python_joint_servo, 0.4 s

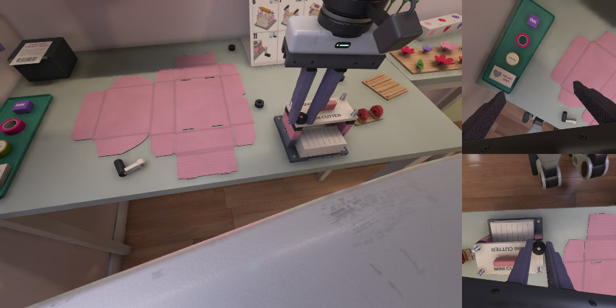R joints 103 62 -82 126 -73 102 -93, 346 -246 107, 0 0 -100, 36 93 1, 23. L joints 126 33 -117 60 -62 101 -128, 550 300 218, 0 0 -100, 50 -87 0, 128. Torso joints 234. Base. Head -19 57. Camera 136 -23 390, 51 -18 -84, -33 -94 0
right.servo_j([1.800, 1.084, -1.433, 2.194, -1.281, 1.775, -1.626])
right.gripper.move(0.023)
left.servo_j([2.208, 0.577, -2.038, 1.046, -1.073, 1.758, -2.229])
left.gripper.move(0.128)
torso.move(0.234)
base.move(0.000, 0.000, 0.000)
head.move(-0.340, 0.995)

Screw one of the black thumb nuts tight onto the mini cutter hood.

right.servo_j([1.818, 1.085, -1.455, 2.197, -1.281, 1.765, -1.192])
right.gripper.move(0.000)
left.servo_j([2.207, 0.578, -2.039, 1.048, -1.074, 1.757, -2.228])
